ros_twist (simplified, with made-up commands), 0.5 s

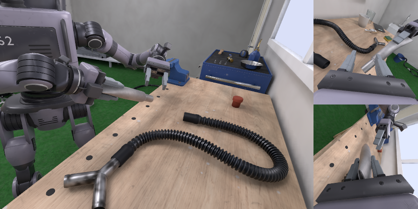R 416 243 168, -29 84 -45, 0 47 88, 33. L 370 409 153, 81 -47 -36, -43 -88 19, 56. Camera 872 119 389, -75 45 -49, 47 88 8

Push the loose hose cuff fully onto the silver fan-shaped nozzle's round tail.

right_twist: {linear: {x: 0.005, y: 0.016, z: -0.006}, angular: {x: 0.04, y: -0.10, z: -0.18}}
right_gripper: {position: 0.023}
left_twist: {linear: {x: 0.039, y: 0.066, z: -0.023}, angular: {x: -0.06, y: 0.29, z: 0.65}}
left_gripper: {position: 0.056}
